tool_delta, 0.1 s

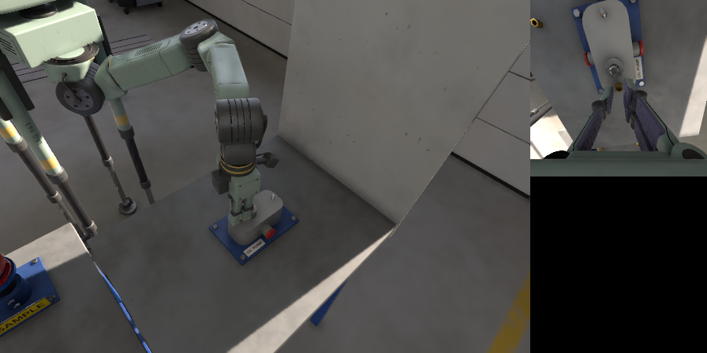R -22 553 393, 0 100 0, 51 0 -86, 17. Base. Camera 1501, 5 74 67, 100 -7 0

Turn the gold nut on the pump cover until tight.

R500500512500500478500 B500500500
